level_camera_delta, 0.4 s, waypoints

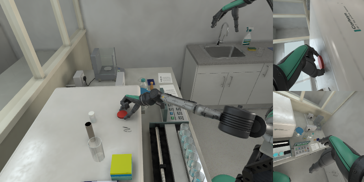R 429 263 872, 0 100 0, -71 0 70, 96, tips 15 -12 123, 21 106 124, 4 106 125, -13 107 122, -28 104 102. L -92 623 658, -70 64 -32, 42 0 -91, 34, tips 14 -13 124, 14 -79 125, 6 -44 74, -10 -40 66, -22 -39 60. Camera 1930, -2 59 81, 100 4 0

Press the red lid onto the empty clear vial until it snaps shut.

R499500500 L499492498500499500483t502484498i502517498m500500495r500500495l502500495
